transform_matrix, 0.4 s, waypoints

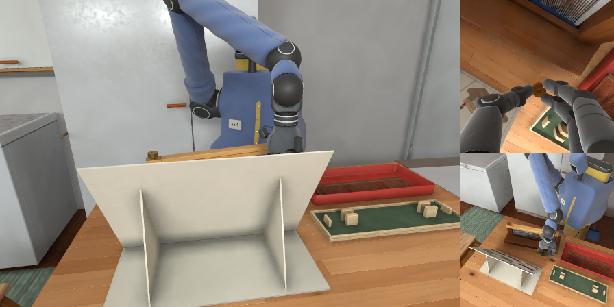R 619 268 932, 0 0 -100, -88 48 0, 15, tips 0 -18 176, 15 19 178, -15 18 178. Base. Camera 1318 403 1283, -87 -36 -33, -37 93 -2
matrix: -0.478 -0.878 0.002 0.619 -0.878 0.478 -0.002 0.268 0.001 -0.003 -1.000 0.932; gripper: 0.015; thumb: 0.000 -0.018 0.176; index: 0.015 0.019 0.178; middle: -0.015 0.018 0.178
base: 0.000 0.000 0.000

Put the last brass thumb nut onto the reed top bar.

matrix: 0.287 -0.958 -0.005 0.605 -0.958 -0.287 0.000 0.260 -0.002 0.004 -1.000 0.988; gripper: 0.000; thumb: 0.000 -0.004 0.170; index: 0.015 0.007 0.173; middle: -0.015 0.006 0.174
